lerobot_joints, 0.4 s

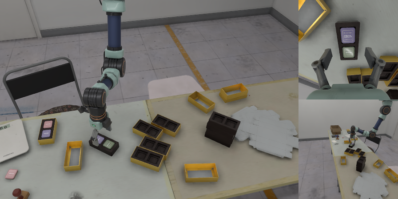R joints 20 12 99 0 -111 -69, 381 -136 72, 0 -1 -100, -76 65 0, 82. Torso joints 228. Base. Camera 1095 -82 946, -71 15 -69, 21 98 0
{"j1.pos": 19.5, "j2.pos": 11.6, "j3.pos": 99.4, "j4.pos": -0.3, "j5.pos": -110.8, "j6.pos": -68.7, "grip.pos": 85, "t1.pos": 228.4, "forward.pos": 0.0, "left.pos": 0.0, "turn_left.pos": 0.0}

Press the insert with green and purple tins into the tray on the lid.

{"j1.pos": 19.6, "j2.pos": 10.7, "j3.pos": 95.8, "j4.pos": 0.2, "j5.pos": -106.4, "j6.pos": -68.7, "grip.pos": 81, "t1.pos": 228.4, "forward.pos": 0.0, "left.pos": 0.1, "turn_left.pos": 0.0}
